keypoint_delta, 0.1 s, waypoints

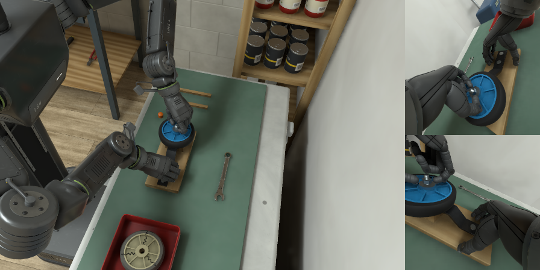R -72 839 521, 9 93 36, 97 0 -23, 65, tips 13 1 105, 18 78 105, 4 78 105, -10 79 102, -23 80 90. L -37 789 628, -1 100 1, -65 -1 76, 11, tips 14 -22 91, 15 -56 91, 5 -37 62, -8 -34 55, -18 -33 50. Base. Camera 886, 4 79 61, 100 -5 0

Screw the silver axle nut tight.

R502506498492497505500501503t500500500i500501500m499500500r496501502l500500500 L500499502486500472517499524t500500500m500500499r500501500l501500499 B500500501
